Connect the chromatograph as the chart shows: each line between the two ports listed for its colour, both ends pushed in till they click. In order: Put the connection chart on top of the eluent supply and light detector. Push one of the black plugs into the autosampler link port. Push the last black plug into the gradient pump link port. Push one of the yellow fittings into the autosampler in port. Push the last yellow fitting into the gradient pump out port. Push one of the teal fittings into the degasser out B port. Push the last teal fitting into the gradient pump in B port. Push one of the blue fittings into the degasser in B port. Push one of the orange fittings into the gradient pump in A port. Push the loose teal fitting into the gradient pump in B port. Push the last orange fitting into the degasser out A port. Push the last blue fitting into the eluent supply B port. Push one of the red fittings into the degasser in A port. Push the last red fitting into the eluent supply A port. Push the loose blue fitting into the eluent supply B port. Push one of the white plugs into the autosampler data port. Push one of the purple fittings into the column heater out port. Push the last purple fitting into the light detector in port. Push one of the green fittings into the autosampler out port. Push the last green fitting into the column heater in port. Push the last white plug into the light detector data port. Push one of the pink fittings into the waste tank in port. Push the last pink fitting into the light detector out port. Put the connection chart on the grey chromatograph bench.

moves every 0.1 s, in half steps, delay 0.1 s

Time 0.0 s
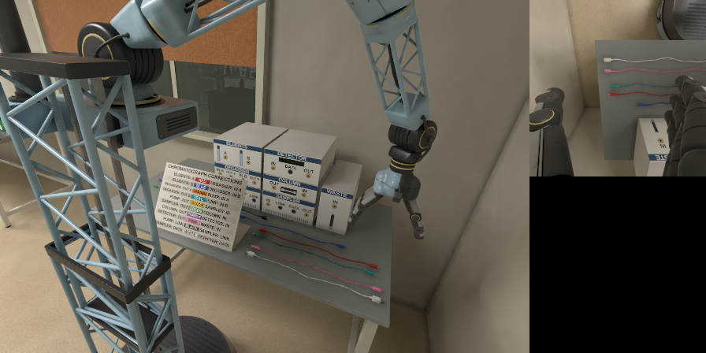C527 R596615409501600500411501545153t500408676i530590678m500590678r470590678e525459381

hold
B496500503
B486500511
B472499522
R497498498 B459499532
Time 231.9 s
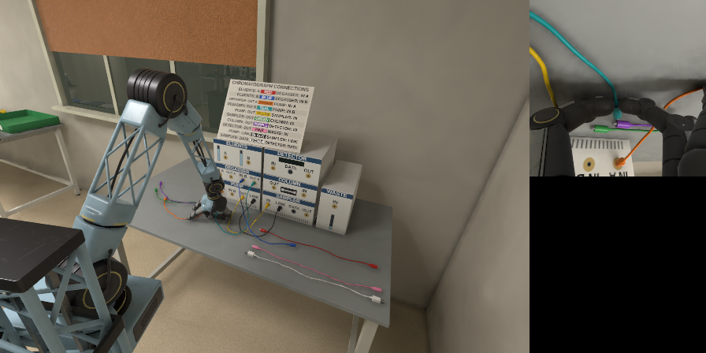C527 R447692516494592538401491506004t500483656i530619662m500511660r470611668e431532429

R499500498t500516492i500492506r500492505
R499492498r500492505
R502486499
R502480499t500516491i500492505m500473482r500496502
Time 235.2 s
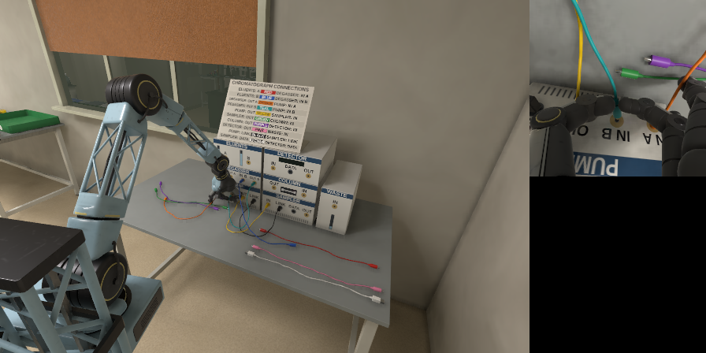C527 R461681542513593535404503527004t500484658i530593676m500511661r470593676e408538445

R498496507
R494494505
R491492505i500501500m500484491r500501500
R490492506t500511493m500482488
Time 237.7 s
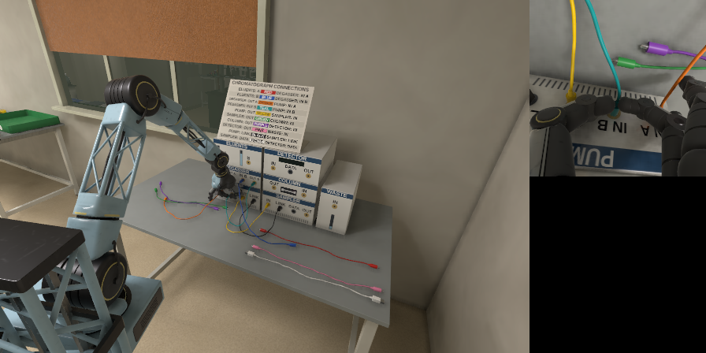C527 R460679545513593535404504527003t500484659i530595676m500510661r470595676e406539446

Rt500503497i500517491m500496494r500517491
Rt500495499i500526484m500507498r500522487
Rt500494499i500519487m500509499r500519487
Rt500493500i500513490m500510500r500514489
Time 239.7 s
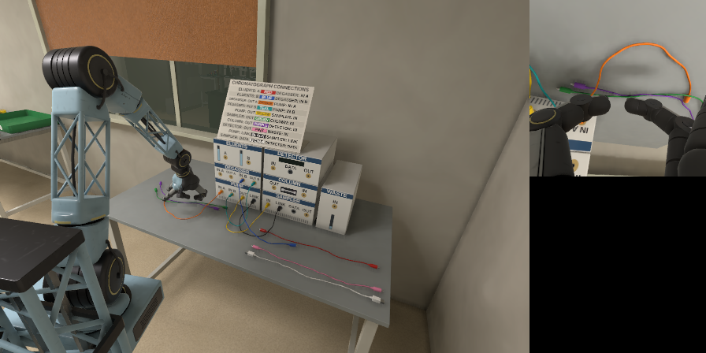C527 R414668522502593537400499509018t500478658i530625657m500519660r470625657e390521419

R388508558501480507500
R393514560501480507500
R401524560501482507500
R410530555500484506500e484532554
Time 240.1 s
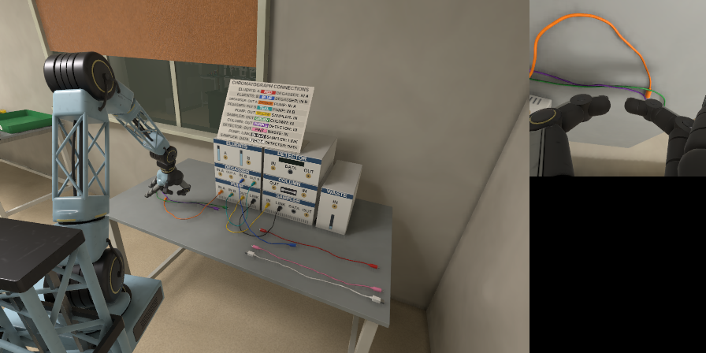C527 R390670534493593537400495494018t500478658i530625657m500519660r470625657e386526428

R432536547500488506500e485532553
R447542536501492504500
R469542522503494503500
R485536513
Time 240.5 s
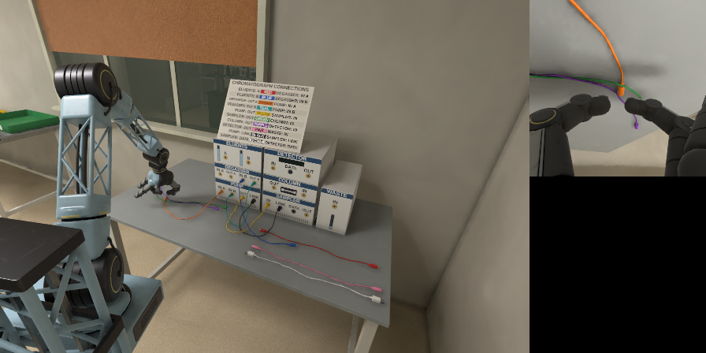C527 R375678543488593536401492487018t500478658i530625657m500519660r470625657e382532438

R497522503501498502500
hold
hold
hold
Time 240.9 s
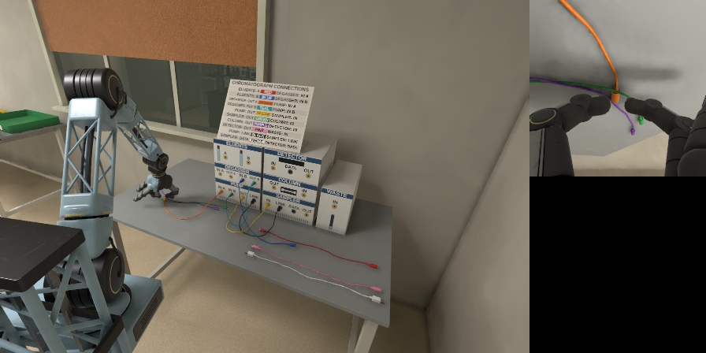C527 R374682544487592536401492485018t500478658i530625657m500519660r470625657e384534440

R503506492498490501500
R507510483498478501500
R513516475501470502500e558502505
R513520473501466502500e565504507
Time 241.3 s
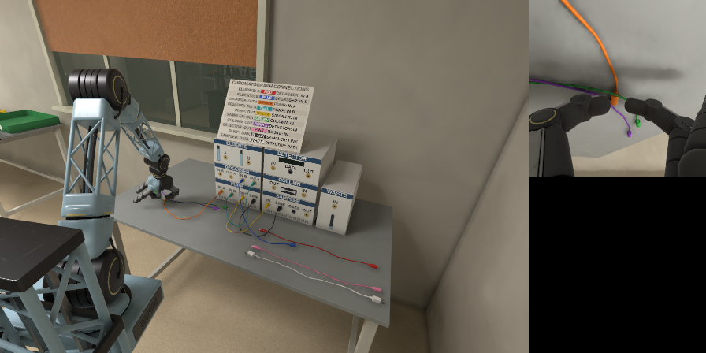C527 R375684541483593534403492475018t500478658i530625657m500519660r470625657e391534441

R512530474500468503500e563510514
R511536479498476501500e553516520
R504534489498486501500e534518521
R500526497
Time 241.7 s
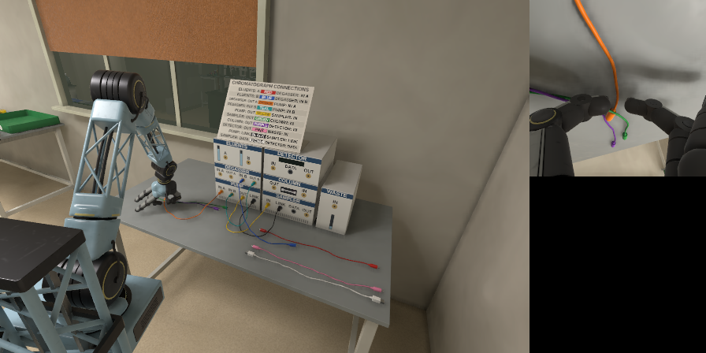C527 R377690536477592530410492456018t500478658i530625657m500519660r470625657e401536444

R502516499
hold
Rt500499502
R497508497t500499503
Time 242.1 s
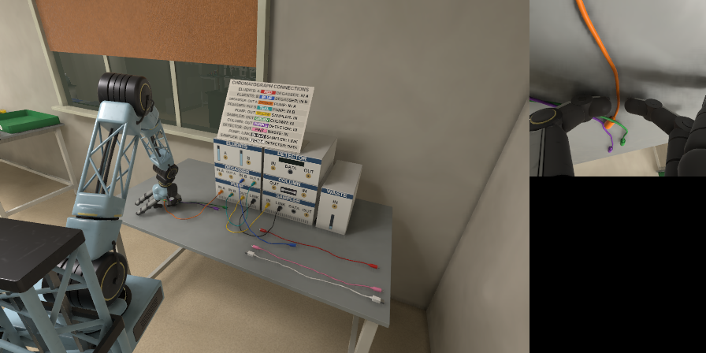C527 R378692536476592530411492455016t500480656i530625657m500519660r470625657e402537445

Rm500498500
Rt500502502m500495500
Rt500503502
R497508497m500495500
Rt500502502m500495500
Rt500502502m500495500
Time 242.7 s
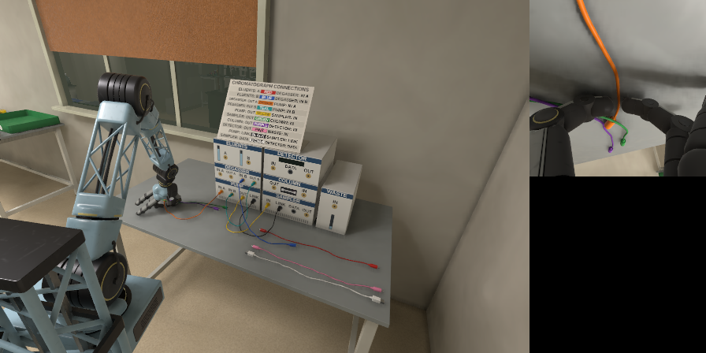C527 R378692536476592530411492455008t500483656i530625657m500514660r470625657e402537445

Rt500502502m500495500
Rt500503501m500495500
Rm500495500
Rt500503501m500495500
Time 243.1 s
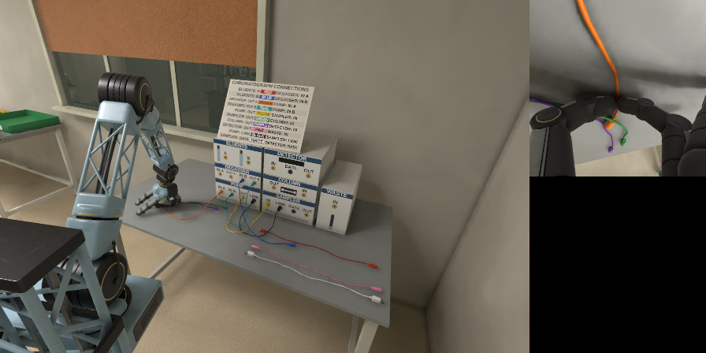C527 R378692536476592530411492455000t500486656i530625657m500508660r470625657e402537445

Rm500495500
Rt500503501
R497506500t500501500m500495497r500499501
R497500500t500508496i500497503m500485491r500494505
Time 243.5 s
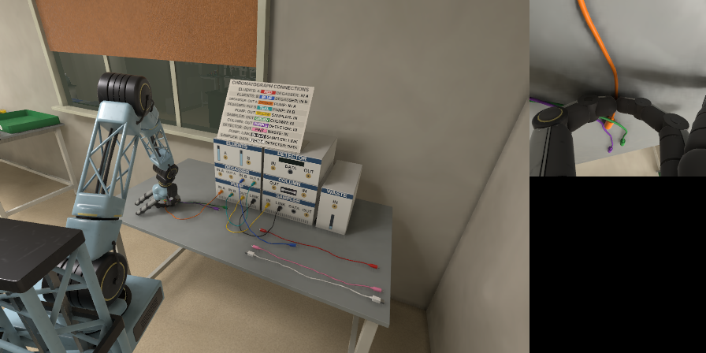C527 R378692536476592530411491455000t500487657i530625657m500506661r470625657e402537445

R497490500t500513492i500493506m500477483r500493506
R498480501t500515491i500491508m500475481r500492506
R500474500t500513492i500492506m500479484r500492506
R500474503492502497500t500510495i500492506m500483489r500492506
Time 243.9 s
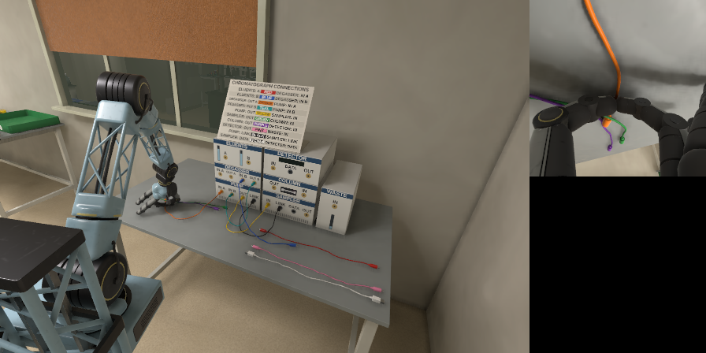C527 R377689536476592530411491455000t500488657i530618663m500505661r470617663e401535443

R500472506479502492500t500507496i500492506m500487491r500492505
R497468508473504487500t500508495m500485490r500492505e430504505
R498464507467504484500t500510494m500482488r500492505e435512511
R501460504464506483500t500512493m500480486r500492505
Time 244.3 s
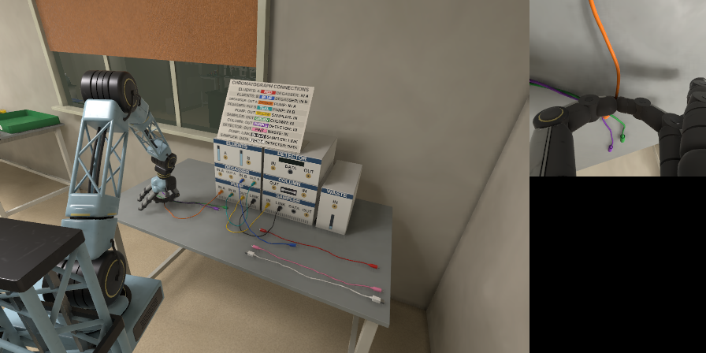C527 R377683537482597516410490458000t500487658i530607671m500506661r470607670e389536443

R500460500464506483500t500513492i500501499m500478484r500492504
R509468476471510485500t500515491m500476482r500493503
R517478453478512490500t500516489i500500499m500473479r500495502
R518486439488514495500t500515490i500497502m500475481r500496502
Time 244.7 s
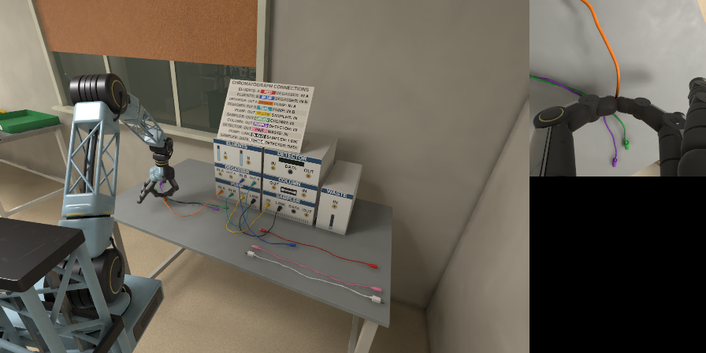C527 R378676533492600495407491466000t500488658i530607670m500506661r470597675e382537444

R520494440496514498500i500494503m500474481
R518498447499510498500i500494504m500475481
R514498461500508500500t500512492i500496502m500478485r500498501
R506500479t500510494i500496502m500483488r500497501
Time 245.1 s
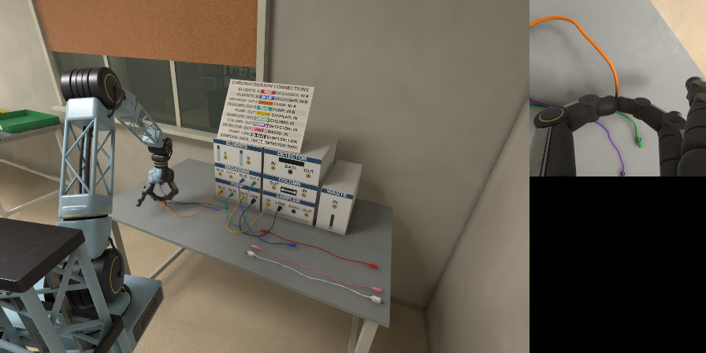C527 R382674522493599493404491474000t500488658i530602674m500506661r470594677e383532437

Rt500508496i500498501m500485491r500498501
Ri500498501r500500499
Rt500508495r500501499
Ri500499500m500485490r500502499
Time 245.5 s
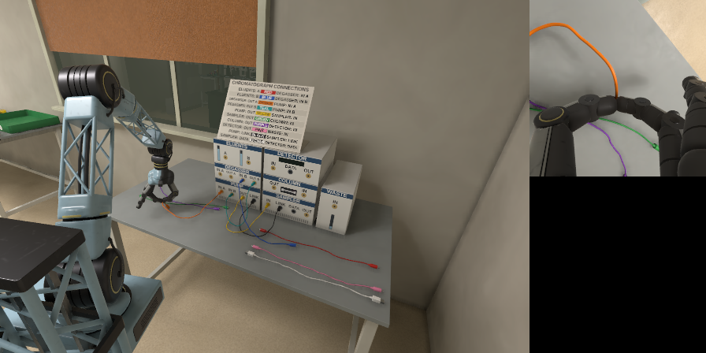C527 R382674520492599493404491475000t500488658i530599675m500505662r470592677e383532436

hold
Ri500499500
Ri500498501
Ri500497501
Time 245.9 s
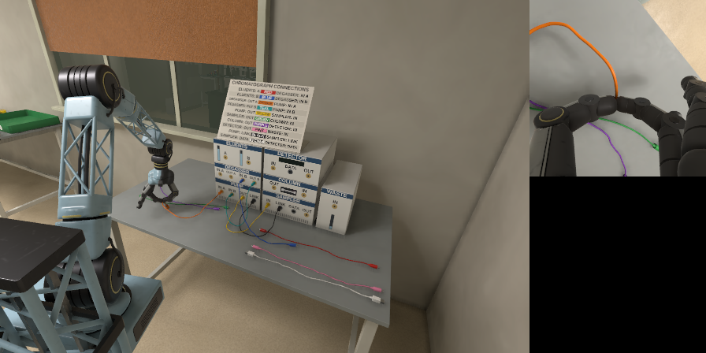C527 R382674520492599493404491475000t500488658i530597676m500505662r470594676e383532437

R503504495503500500500
R508514485510502502500
R514524474518504505500
R518532466525504507500t500509494m500484489
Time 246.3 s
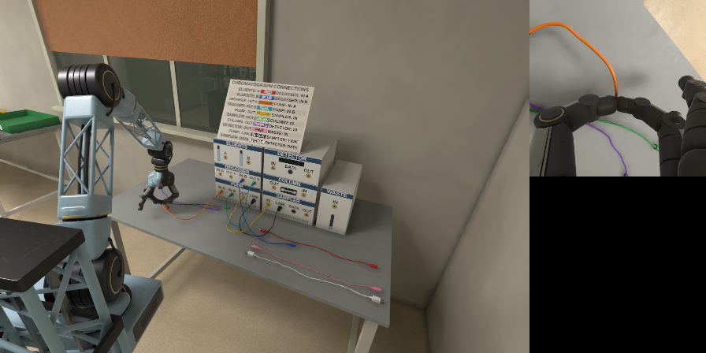C527 R384677518491600500403491476000t500488658i530594676m500505662r470594676e385530434

R521538460529504506500t500511493m500481487
R523538456531506508500t500513492m500479485e540478467
R520532459528504507500t500514491m500477483e543482473
R516524470521504506500t500515490m500475481
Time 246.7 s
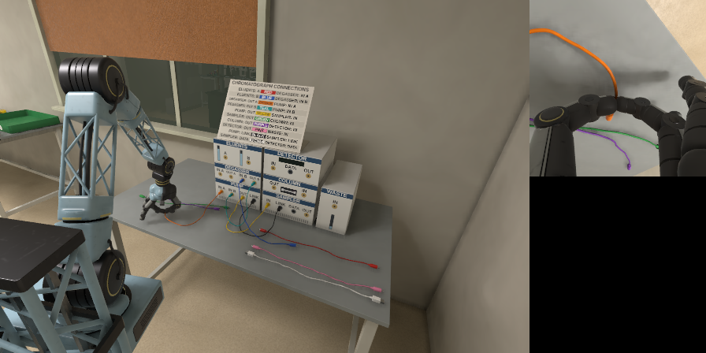C527 R388685510486597520403491477000t500488658i530594676m500505662r470594676e393525427

R513518478514502504500t500517488m500473478
R510514481513502502500t500514491i500499500m500476482r500499501
R510512481511502504500t500511493i500498501m500481487r500498501
R508512482510502502500t500509495i500498501m500485490
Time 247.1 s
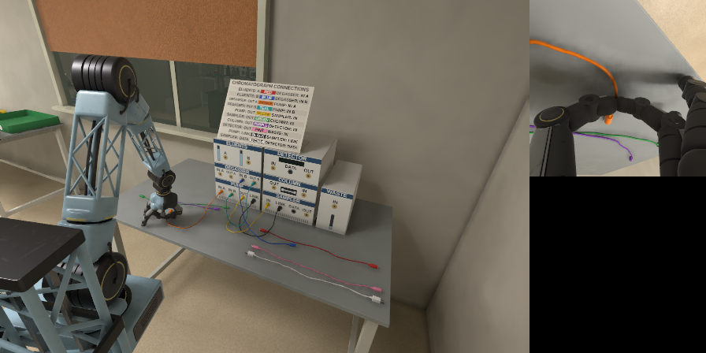C527 R390688506484594530403491478000t500488658i530594676m500505662r470594677e404524425

R509512486508500503500i500499500r500499500
R505510488507500502500t500510494i500498501m500482488r500501500
Rt500512492m500480485
R500506494t500514491m500477483
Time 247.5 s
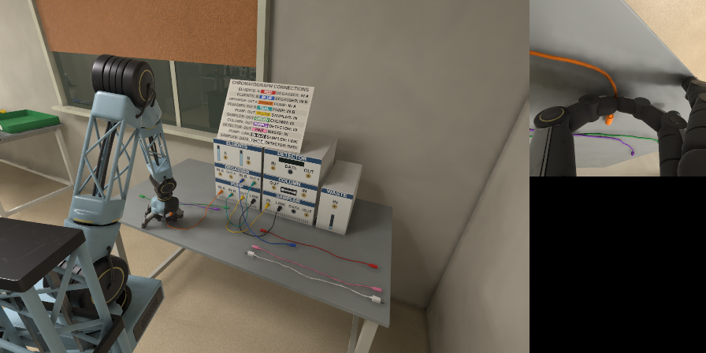C527 R392689504483592534403489480000t500488658i530598674m500505662r470594677e414525424

Rt500515490i500496502m500475481
Rt500517489m500473479r500501499
Rm500473478
R499506498t500515490i500499501m500476481r500504498
R499508498t500505495i500506497m500490490r500514493
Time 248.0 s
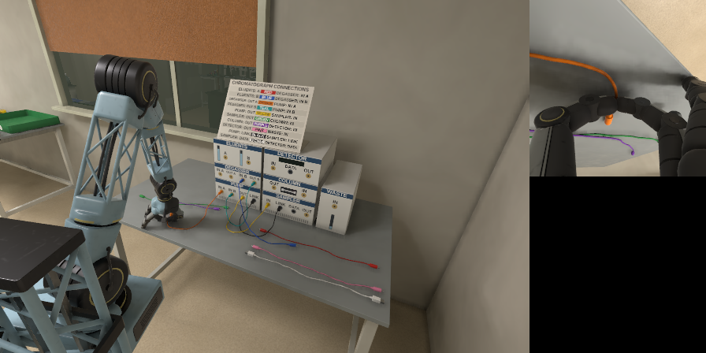C527 R392690504482592534403489480000t500488658i530598674m500505662r470595676e415525424

Rt500494498i500518489m500507496r500519489
Rt500490500i500514492m500514498r500521487
R497504500t500489501i500510493m500515500r500518487
Rt500494501i500513490m500509501r500511491
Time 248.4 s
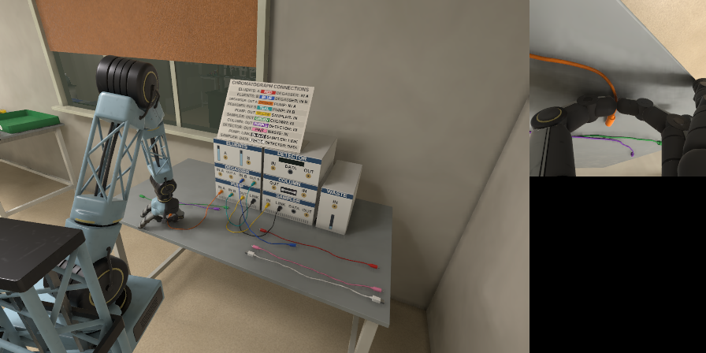C527 R392691503483592534403490479009t500482657i530614666m500514659r470617663e415526425

hold
Ri500507494r500503497
R500500503r500505496
R496500517500498500500
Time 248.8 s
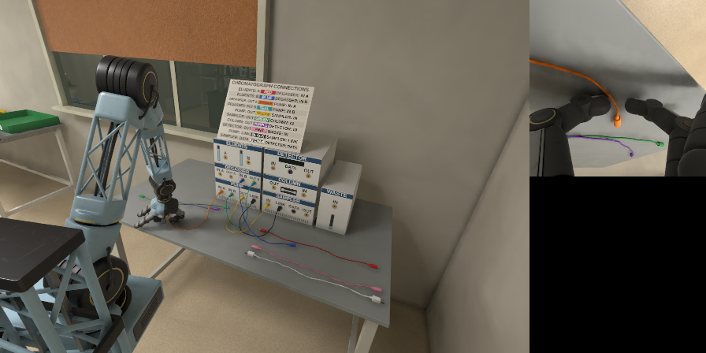C527 R392691503483592534403491478018t500478658i530623658m500520660r470622660e415526425

R491500532500494500500i500503497r500502498
R487502546500492500500
R485502550500492500500
R489506542502494499500
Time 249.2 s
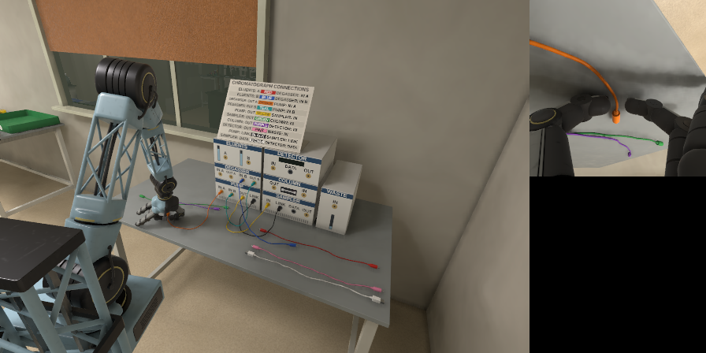C527 R390691511482592534404491474019t500478658i530622659m500520660r470625657e411528430

R491512529
R498510515500498500500
R498508507
Rt500498503
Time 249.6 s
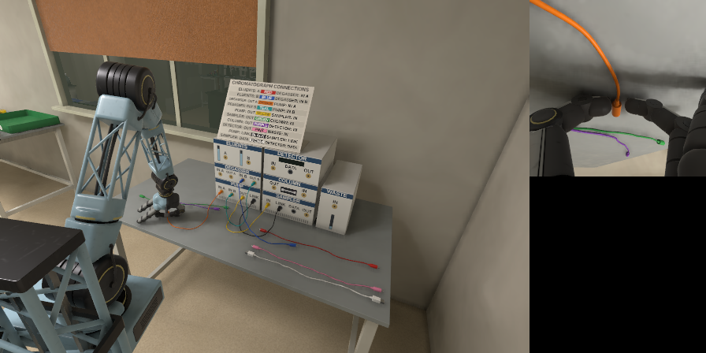C527 R388692516482593533404491472016t500480655i530622659m500520660r470625657e409530433

hold
Ri500502498m500499500
Rt500502503m500496501
Rt500502502
Rt500502502i500503497m500495500
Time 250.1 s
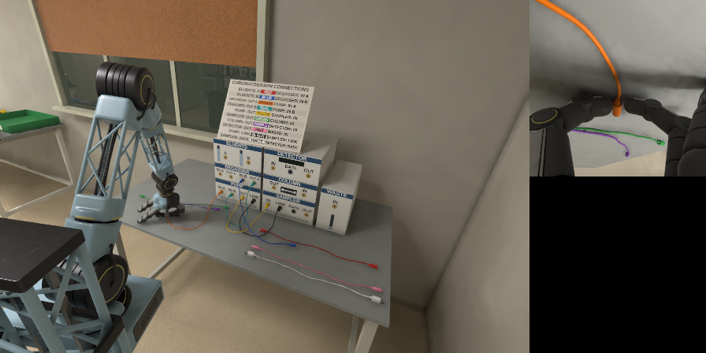C527 R388692516482593533404491472012t500482656i530621660m500517660r470625657e409530433

Rt500502502m500495500
Rm500495500
Rt500497502m500499500
Rt500502499i500502498m500491495r500497503
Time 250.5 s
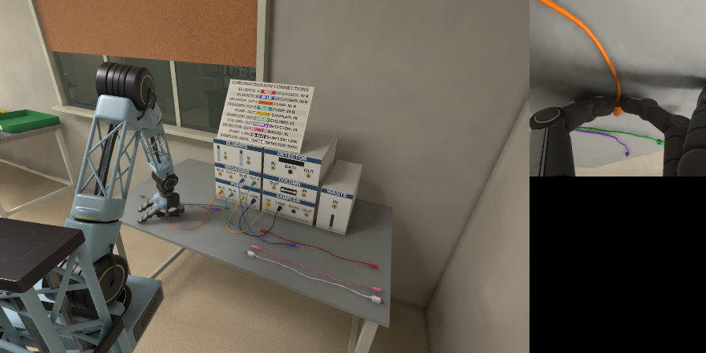C527 R388692516482593533404491472007t500484657i530621660m500514661r470625657e409530433

Rt500508495i500499501m500483488r500493506
Rt500513493i500495504m500477484r500493506
Rt500513493i500493506r500492506
Rt500514493i500491507m500476485r500492506
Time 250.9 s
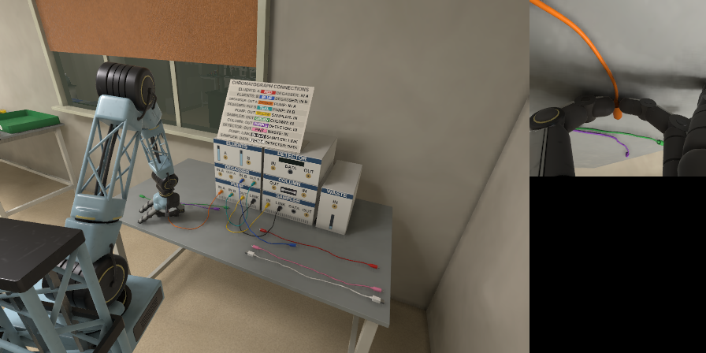C527 R388692516482593533404491472005t500484656i530619662m500512659r470617663e409530434

Ri500491507m500477485r500492506
Ri500491506r500492505
Ri500492506r500492505
R500500500i500492506r500493504
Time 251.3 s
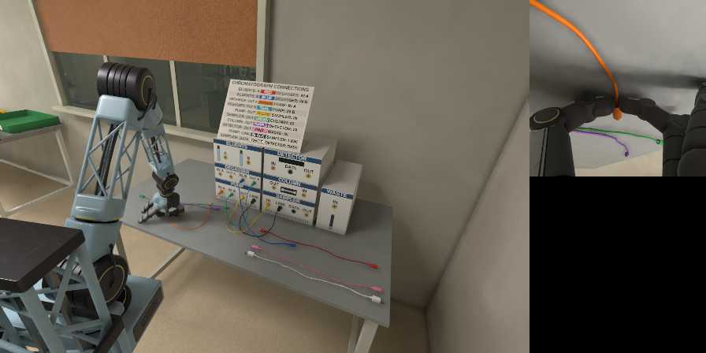C527 R388692516481593533405490472004t500484656i530616664m500511660r470607670e410530434

R500492500r500492504
R500486500
R500480500t500514491r500494503
R500476500t500512493i500497502m500481488r500494503
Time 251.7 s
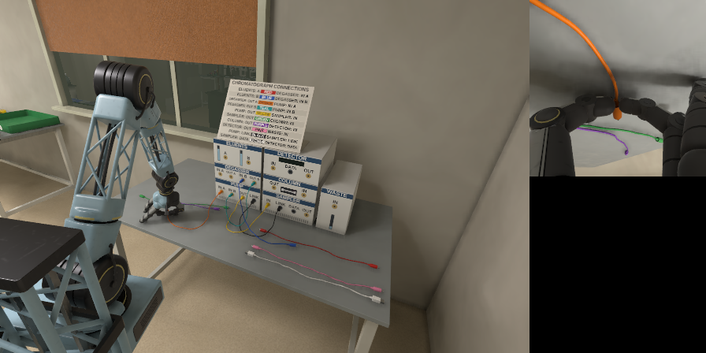C527 R388689516481592533405490472004t500484657i530609670m500511660r470599674e408528431

R502470499t500509495i500496502m500486491r500493503
R500464500t500506497i500498501m500490494
R500462500i500499501
R500474500i500497502r500500499
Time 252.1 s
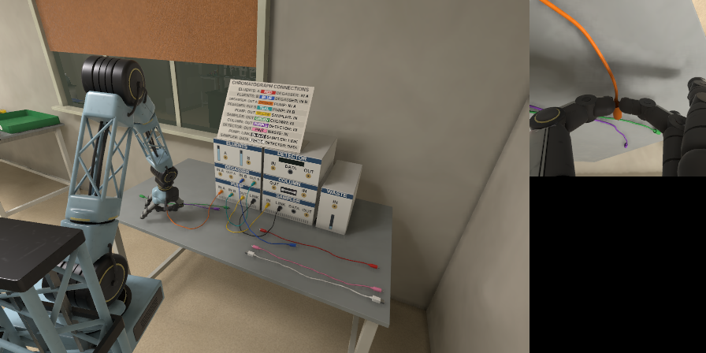C527 R388682516481592533405491472004t500484657i530606671m500511660r470593677e404525426

Ri500498501r500501500
Ri500500499
Ri500501499r500501500
R503498500i500497501
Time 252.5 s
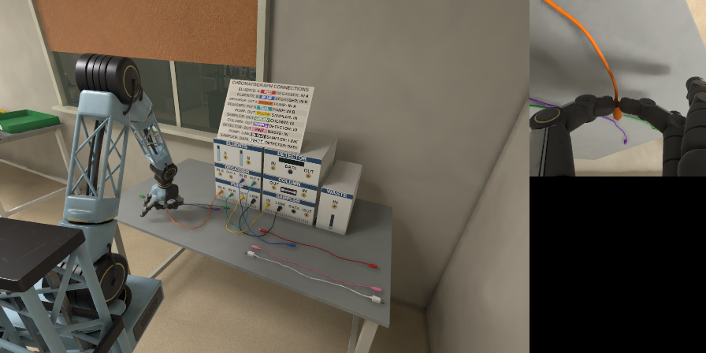C527 R388681516481592533405491472004t500484657i530604672m500511660r470594677e404524425

R517488501500504500500i500495503m500490495e492496491
R537476505499508498500
R558460505497512500500i500496502
R577450509493516501500
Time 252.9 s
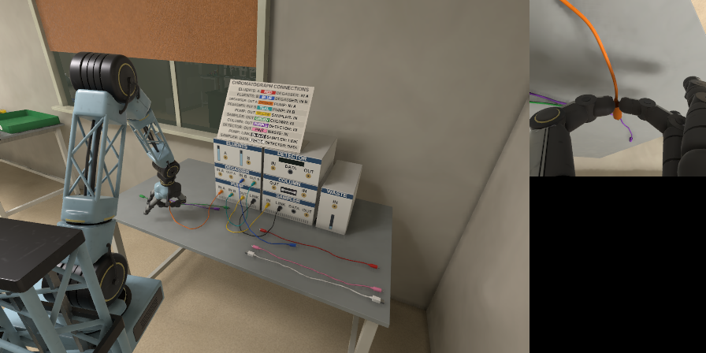C527 R395676517483593533403491477004t500484657i530599675m500511660r470594677e402522421

R590442512491522502500
R595442515490528501500t500508495i500499500m500488493r500501499
R601446521490530501500t500510494i500498500m500485492
R605452525490530501500t500511493m500483490
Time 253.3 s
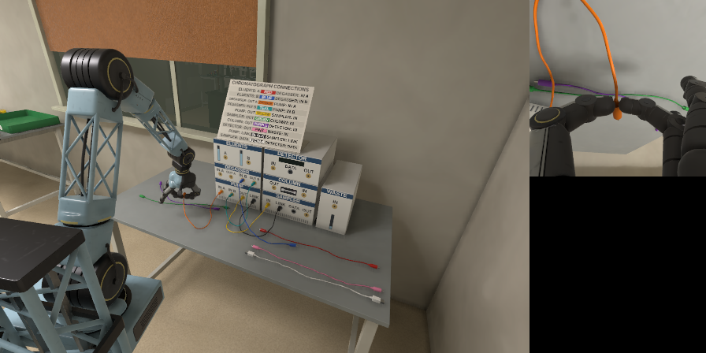C527 R415664520487595530401488496004t500484657i530596676m500511660r470594676e402520417

R608462533490530501500t500513492i500498501m500481488e503510524
R608468538491530502500t500514491m500478486
R605478544491528502500t500515490m500477485
R605486547491524502500t500517489m500476484
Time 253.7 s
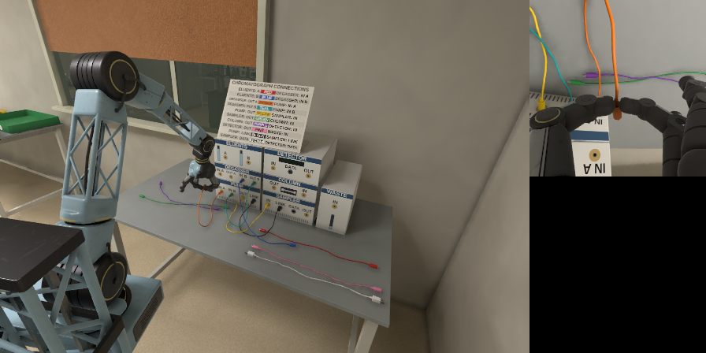C527 R438657528491596526403486518004t500484657i530595676m500511660r470595676e405524424

R592490544496516501500t500516490m500477486r500499501
R578492538498510501500t500513492i500497501m500482490r500497502
R561494527t500511493i500498501m500483491r500498501
R544496520t500508495m500488494r500498501
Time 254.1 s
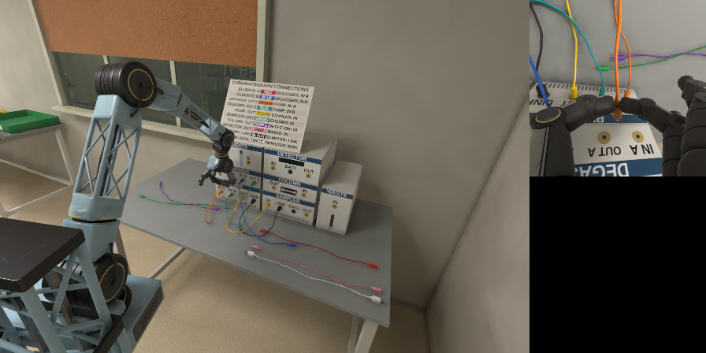C527 R455655535492597523405485527004t500485657i530593677m500511661r470593677e411530433

R523498511r500500499
Ri500501499m500489494r500501499
hold
Rr500502500
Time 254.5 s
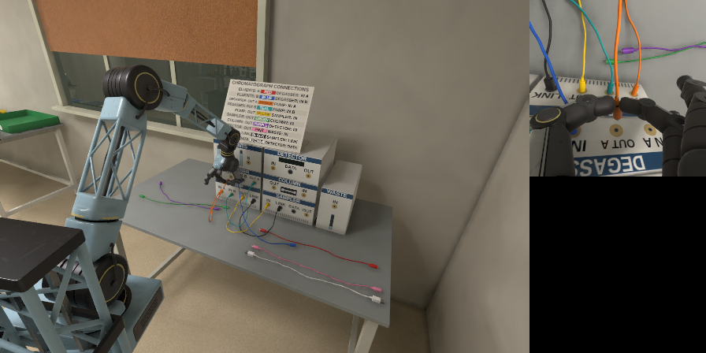C527 R458655537492597524405486527004t500485658i530593677m500511661r470593676e413531434

R500498503
R506494513
R510490523499500498500
R510494526
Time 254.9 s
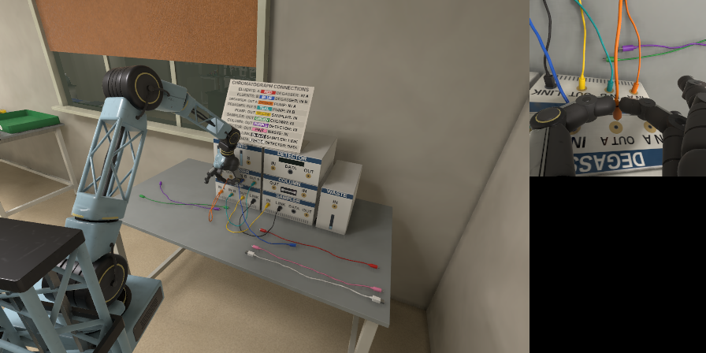C527 R459654539492597524405486527004t500485658i530593676m500511661r470595677e413532436

R506500522
R505504514e496510514
R504504510
R497502508
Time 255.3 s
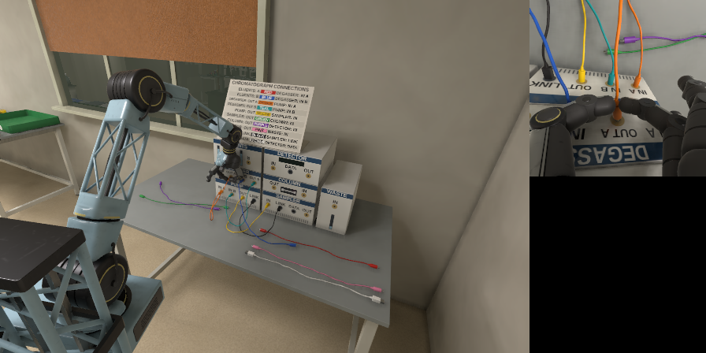C527 R460654543493597523405486527004t500485658i530593676m500511661r470594677e413534439

R492498509502500499500t500509494i500501500m500489495
R489498509t500510493m500487493
R488498511t500512492m500484491
Rt500513491m500482490
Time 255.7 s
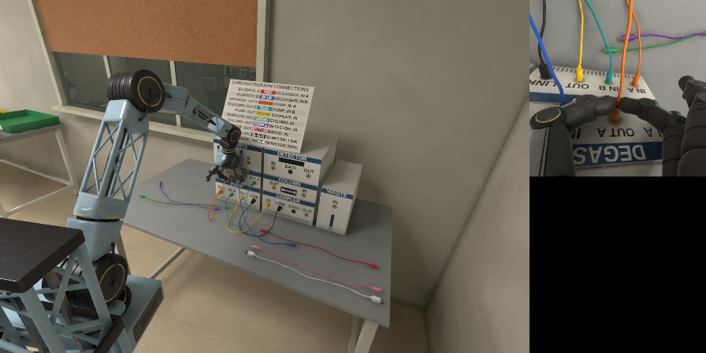C527 R459654544493597524405487527004t500485658i530595676m500511661r470594677e412534439

Rt500514492m500477485
R498498504t500516491m500475483
Rt500517490m500474482
Rm500474481
